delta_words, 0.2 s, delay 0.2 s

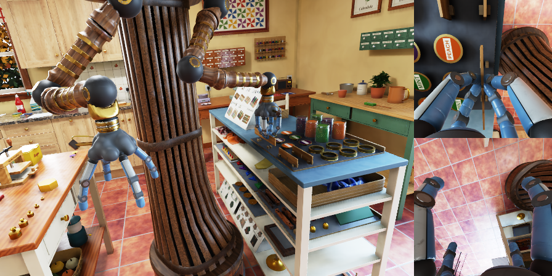R -281 351 632, 0 100 0, 73 0 68, 195, tips 0 -110 179, 109 0 179, 0 109 179, -109 0 179. L 284 431 1214, 0 100 0, -52 0 -86, 6, tips 0 12 178, 14 -1 178, 1 -14 178, -12 1 178. Base. Camera 505, -3 33 94, 100 9 0

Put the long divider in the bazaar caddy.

R right 0m500500500 L right 48 up 60 away 48 tipaway 0 close 6t500493496i490504495m497511494r509499494 B500500500
